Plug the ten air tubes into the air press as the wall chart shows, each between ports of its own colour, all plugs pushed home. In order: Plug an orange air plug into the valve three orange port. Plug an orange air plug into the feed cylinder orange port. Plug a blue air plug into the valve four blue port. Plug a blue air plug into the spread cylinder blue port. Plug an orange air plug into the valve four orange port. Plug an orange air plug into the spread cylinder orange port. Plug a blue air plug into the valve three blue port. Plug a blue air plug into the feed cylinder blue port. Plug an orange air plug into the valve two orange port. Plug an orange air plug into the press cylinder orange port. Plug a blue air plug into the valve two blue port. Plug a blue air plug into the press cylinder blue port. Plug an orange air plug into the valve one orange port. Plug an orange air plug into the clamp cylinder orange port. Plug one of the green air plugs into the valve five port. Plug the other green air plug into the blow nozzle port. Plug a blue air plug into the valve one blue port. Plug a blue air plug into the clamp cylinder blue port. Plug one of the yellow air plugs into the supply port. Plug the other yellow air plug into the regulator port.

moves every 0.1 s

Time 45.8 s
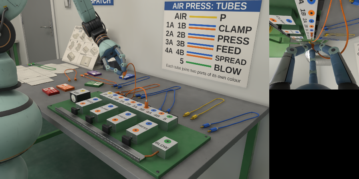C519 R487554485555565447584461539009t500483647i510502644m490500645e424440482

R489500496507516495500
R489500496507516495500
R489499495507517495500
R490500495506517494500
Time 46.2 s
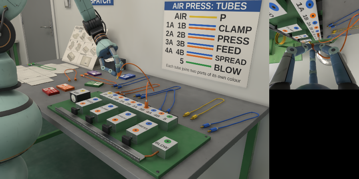C519 R482554483546567442587452512009t500483647i510502644m490500645e424440482

R490500495506517494500
R489500496506516495500
R489500496505516495500
R489500495505517495500
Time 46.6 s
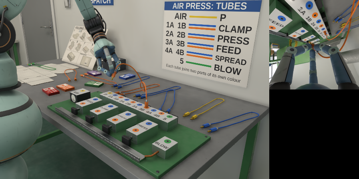C519 R477554481536569437582444486009t500483647i510502644m490500645e424440482

R490500495504518495500
R490500496504517494500
R489501496504517494500
R489501495503517495500
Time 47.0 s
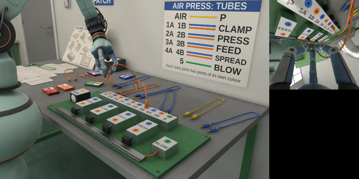C519 R472555478525571434570439462009t500483647i510502644m490500645e424440481

R489501495503518495500
R489501495503518495500
R489501495502518495500
R489501495501518496500
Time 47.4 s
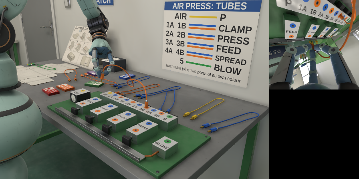C519 R466555476512572432551436442009t500483647i510502644m490500645e426440481

R489502495501517496500
R488503495500518495500
R488503495499518496500
R489503495499518496500
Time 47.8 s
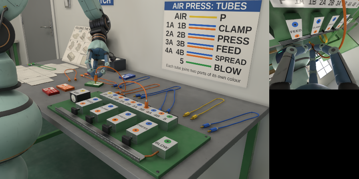C519 R461556474498572430529434431009t500483647i510502644m490500645e428441481

R489504495499518496500
R488504495498518497500
R488505495498518497500
R488507494497518497500
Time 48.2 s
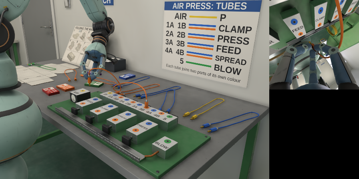C519 R455558472483571431506431428009t500483647i510502644m490500645e431443480

R489508494496518498500
R490510495495517498500
R491514496494516499500
R492518497494514501500
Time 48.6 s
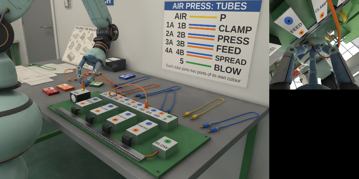C519 R450563470467566433485426435009t500483647i510502644m490500645e437448482

R496522498495508502500
R498523499497502503500
R499515500
hold
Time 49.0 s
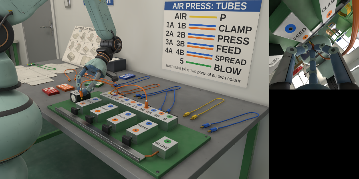C519 R449571469460561432484422440009t500483647i510502644m490500645e443456486

R500500500500500500500
hold
hold
R501504500
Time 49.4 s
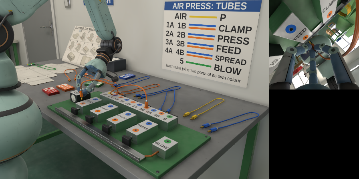C519 R449571469460561432484422440009t500483647i510502644m490500645e443457486

R502507501
R501507501
R500506500
R500505500
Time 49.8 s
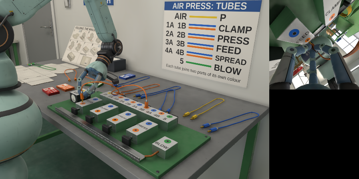C519 R449574469460561432484422440009t500483647i510502644m490500645e444459487

R500505500
R500505500
R500504500501500499500
R500503500504500497500
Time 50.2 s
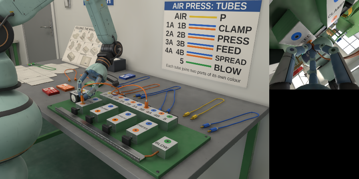C519 R449576469460561432483422439009t500483647i510503644m490500645e445460488

R500501500507500496500
R500501499509500495500
R500502499508500495500
R500504501505500497500
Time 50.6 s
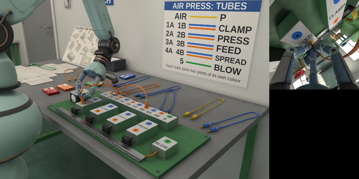C519 R449577469465571439479431431010t500483647i510505644m490502646e442454484

R500507501
hold
hold
R500503500
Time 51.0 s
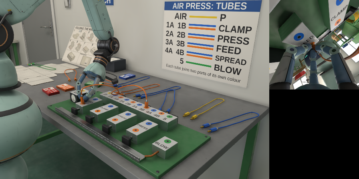C519 R449578470465572440478432430010t500483647i509506644m490503646e442454484

hold
R500502500i490495494m511497495
R500501500i497498498m504499498
R500499500t500499500i501500500m499501500
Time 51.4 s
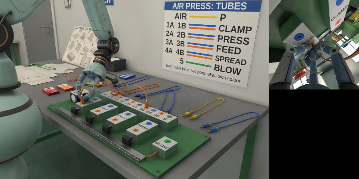C519 R449578470465572440478432430011t500483647i509506644m489503646e442455484

Rt500496500i503502500m497502500
R500498500501500500500i504502500m496503500
R499496499503500498500
R498493498505500497500i501501500
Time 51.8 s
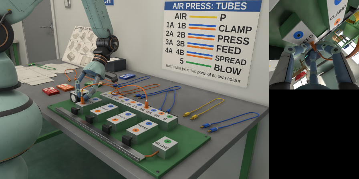C519 R449577470467575443477435428018t500479647i513508644m486505646e441452483

R498492498506500496500i502501501m497503501
R499493498506500496500t500501500i503501502m497504501
R499496499
Ri503501501
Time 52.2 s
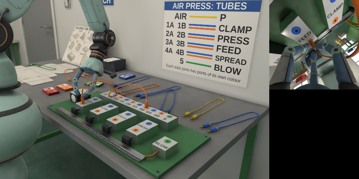C519 R448575469470580448474441424022t500480647i515509646m483509647e437447479

R500500500i502501501
Ri502501501m500501500
Rt500505499i493496500m508496500
Ri485492492m515492492
Rt500504500i485492492m515492492
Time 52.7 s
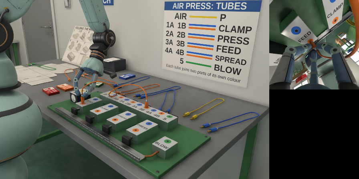C519 R449575469470580448474440424013t500483646i512507646m488506646e437447479

Ri486492491m515492491
Ri485494490m515494490
Rm516495490
Rm515496491
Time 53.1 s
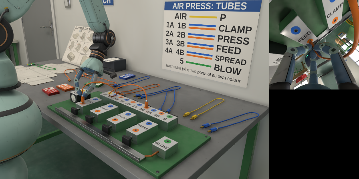C519 R448575469470580448474440424007t500484647i509503643m491502643e437447479

Rt500501499i485496491m515497491
hold
Rt500502498
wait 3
R500502499
R500504497
R500507498
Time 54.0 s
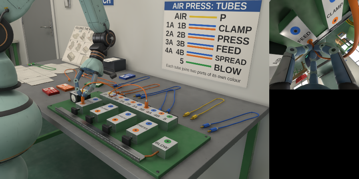C519 R448575468470580448474440424006t500485645i509503642m491503643e438447479

R500510499
R500511500t500498502
R500510500t500498504m516495491
R498508500501500500500t500497504m516495491
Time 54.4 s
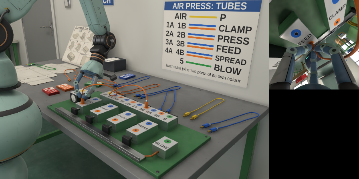C519 R449577468470580447474440424009t500484647i508505642m490505643e439448480

R497508499t500500501
R499508498t500501499
R502508497t500501498
R502508499
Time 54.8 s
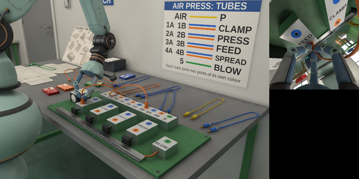C519 R449578468470580448474440424010t500484648i507506641m489506643e439449480

R500508502
hold
hold
hold
R500503500t500495500i513503506m491504504
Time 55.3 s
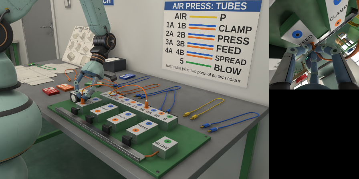C519 R449578469470580448475440424011t500484647i508508642m489507643e439449480

R500499500i515504506m490505504
R500498500i517505506m488505504
R500498500m494503502
R501497501m499500500
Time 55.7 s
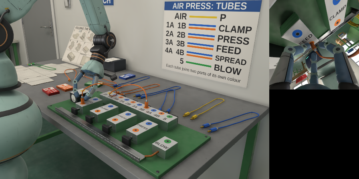C519 R449577469470580448474441424031t500479647i523512648m479512647e439448480

R502496503i502501500m503499499
R503491506i499500500
R504486508i498499500
R506479510i497499500
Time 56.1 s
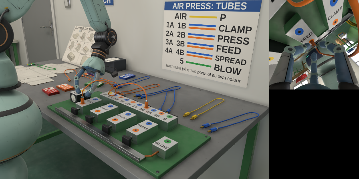C519 R450573471470580448474441424030t500479647i524512648m481511647e437446479

R507473511i496499499
R509464511504497501500i496499499
R512460510508493502500
R523468514510490502500
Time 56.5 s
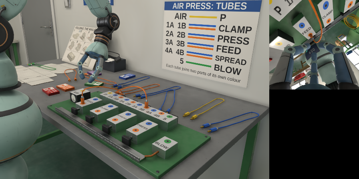C519 R454558476472583452479446419027t500479647i520511647m481511647e430438473

R535481521511488502500i499500499
R540491524511487502500
R539495523512487501500
R538497522512486500500
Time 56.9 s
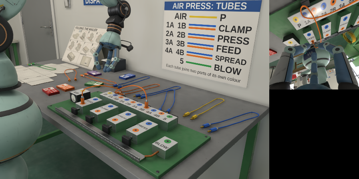C519 R471552486478590463497461408027t500479647i519511646m481511647e432438472

R536499521512486500500
R536501521511486499500
R536502521511486499500
R536504521511486498500
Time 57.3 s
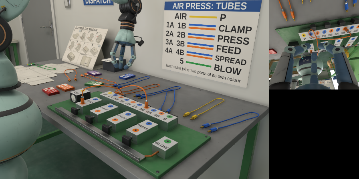C519 R487552496485595474518477404027t500479647i519511646m481511647e438443473

R535508520511486498500
R535513521511486497500
R534519520510486497500
R531528517510485496500
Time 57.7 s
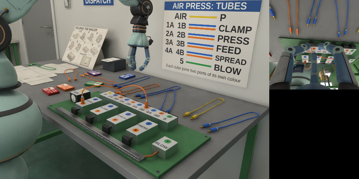C519 R503557505492599487538491408027t500479647i519511646m481511647e445450475

R526536515510486496500
R516540509509488496500
R507540504507490496500
R501536501504493497500
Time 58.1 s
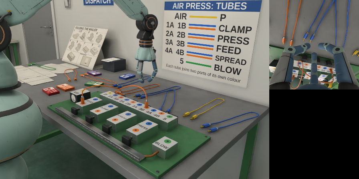C519 R511574510498600498555499416027t500479647i519511646m481511646e452459477

R499528500502497498500
R499516499
R500505499
hold
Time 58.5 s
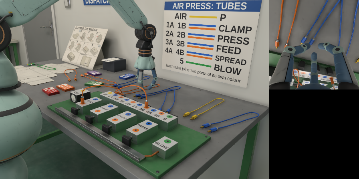C519 R511581510500600500557500418027t500479647i519511646m481511646e454462478

hold
R498509501
R497517502500499500500
R498518502500498500500
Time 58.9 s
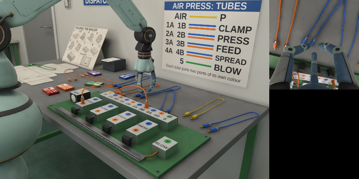C519 R510585511500600500557500418027t500479647i519511646m481511646e455464479

R499515501
R499514500
R500511500
R500509500
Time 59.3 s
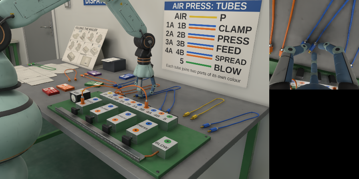C519 R510591511500600500558500419027t500479647i519511646m481511646e457468480

R500508500
hold
Rt500499500
hold
Rt500498500
Rt500504500i496498500m504498500
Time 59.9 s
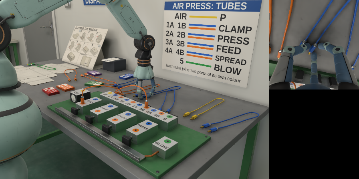C519 R510593511500600500558500419026t500479646i519511646m482511646e457469480

R500502500
R500501500
Rt500505500i496498500m504498500
Rt500505500i496498500m504497500
Rt500501500i496498500m502499500
Rt500502499i498498499m502498499
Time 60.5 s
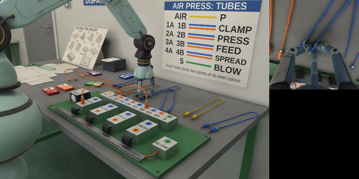C519 R510592511500600500558500419017t500483647i514509647m486509647e457469480

R500501499t500505497i494496496m506496496
R500497500t500507497
R500493500t500507497i494496497m506496497
R500490500i497496498m502498499
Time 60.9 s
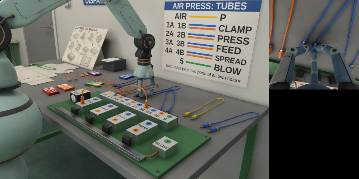C519 R510591511500600500558500419010t500486646i510507645m490507645e456468480

R501489499500499500500m502497499
R506483496500495500500i498496499
R512478493500490500500
R520481489500486500500m501497499
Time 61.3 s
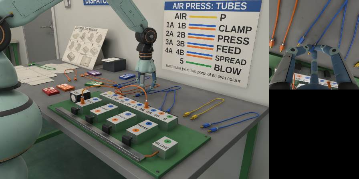C519 R513584509500600500565500424010t500486646i510507645m490507645e456464478

R525488486500484501500
R527494484500483501500
R527498484500482500500
R526500485500482499500t500505498i499496498
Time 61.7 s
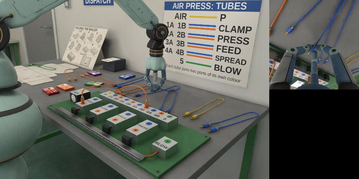C519 R524580503499600500582501443010t500486646i510507645m490507645e460467473

R526503485500482500500
R526507485500483500500
R524512485500484500500t500506498
R518515489500487499500i499495499m500497500
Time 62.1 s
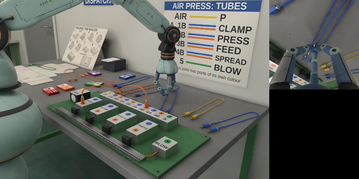C519 R535583496499600500594501467010t500486646i510507645m490507645e467475469

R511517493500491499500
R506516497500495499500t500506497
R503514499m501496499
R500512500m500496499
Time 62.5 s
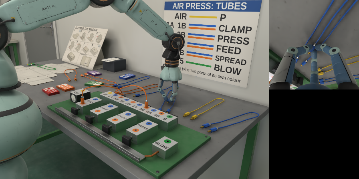C519 R539590494500600500597500475010t500486646i511507645m490507645e469482469

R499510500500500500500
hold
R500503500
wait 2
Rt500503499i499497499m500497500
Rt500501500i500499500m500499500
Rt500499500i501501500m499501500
